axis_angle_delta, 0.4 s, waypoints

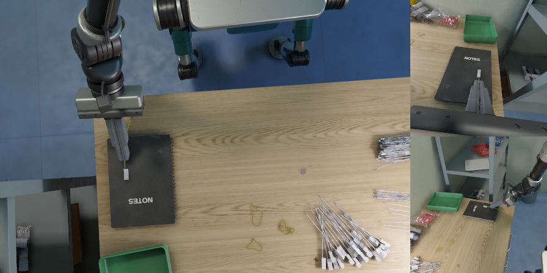R 579 -364 32, 71 -4 -70, -7 -100 -1, 0. Camera 637 -187 918, -8 1 -100, 12 99 0

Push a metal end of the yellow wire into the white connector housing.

position: 0.9 0.0 0.0; rotation: 0.07 1.00 0.03 0.5; gripper: 0.4
